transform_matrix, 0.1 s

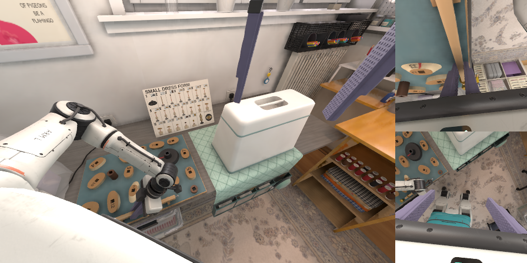R 370 -36 516, 0 0 -100, 0 -100 0, 128. L 195 317 31, -43 48 -77, -74 -67 0, 13. Base. Camera 146 29 632, 67 25 -70, 35 -94 0
right matrix: 1.000 0.001 0.000 0.370 0.001 -1.000 0.001 -0.036 0.000 -0.001 -1.000 0.516; gripper: 0.128
left matrix: 0.514 -0.743 -0.429 0.195 -0.568 -0.669 0.479 0.317 -0.643 -0.003 -0.766 0.031; gripper: 0.013
base: 0.000 0.000 0.000

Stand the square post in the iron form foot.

left matrix: 0.514 -0.743 -0.428 0.195 -0.568 -0.669 0.478 0.317 -0.642 -0.003 -0.767 0.035; gripper: 0.000
